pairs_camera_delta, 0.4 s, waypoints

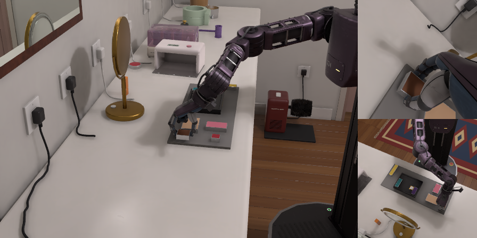R 15 43 1476, -1 89 45, -99 -8 15, 37, tips 13 15 104, 20 65 105, 6 65 105, -8 34 53, -18 33 48. Base. Camera 735, 1 -89 -45

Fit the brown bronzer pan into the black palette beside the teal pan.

position x=+10 y=-54 z=+18 grip=-15 thumb thumb_x=+1 thumb_y=+11 thumb_z=-2 index index_x=-1 index_y=-6 index_z=-1 middle middle_x=+0 middle_y=-7 middle_z=-1 ring ring_x=+0 ring_y=+0 ring_z=-3 little little_x=+1 little_y=+0 little_z=-3 | base forward=+0 left=+0 turn_left=+0.0
